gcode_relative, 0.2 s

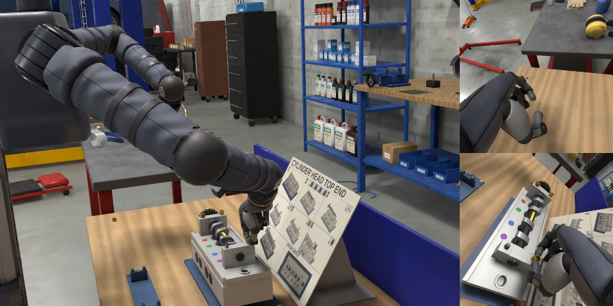R 472 -112 926, -1 -1 -100, 11 99 -1, 2, tips 18 34 106, 19 58 108, 6 43 70, -10 40 62, -21 40 56. L 412 363 1094, 36 14 -92, 54 -84 8, 12, tips 17 -28 106, 17 -66 108, 6 -44 74, -10 -40 66, -21 -39 59. Base. Camera 53 -1274 1452, 30 92 -23, 95 -32 -5

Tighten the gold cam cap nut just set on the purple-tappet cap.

T1 G91 G1 X-0.6 Y-0.4 Z0.2 A0.1 B-0.2 C-16.5 S0.0
T1 M100 (middle) 0.0 0.0 -1.7
T1 M100 (ring) 0.1 -0.1 -1.2
T1 M100 (little) -0.3 0.0 -1.2
T2 G91 G1 X0.0 Y0.0 Z0.0 A0.0 B0.0 C0.0 S11.7
